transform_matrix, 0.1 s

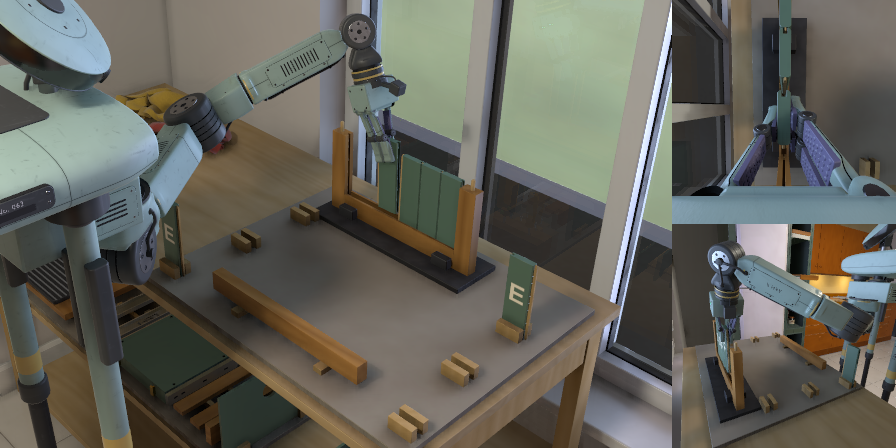R 829 -54 204, 0 -38 -92, -100 1 0, 11. Base. Camera -414 -1135 1036, 61 60 -52, 71 -71 1
matrix: -0.014 -1.000 -0.005 0.829 -0.925 0.015 -0.381 -0.054 0.381 -0.001 -0.925 0.204; gripper: 0.011
base: 0.000 0.000 0.000

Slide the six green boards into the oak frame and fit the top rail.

matrix: -0.013 -1.000 -0.005 0.829 -0.925 0.014 -0.381 -0.054 0.381 -0.001 -0.925 0.202; gripper: 0.000
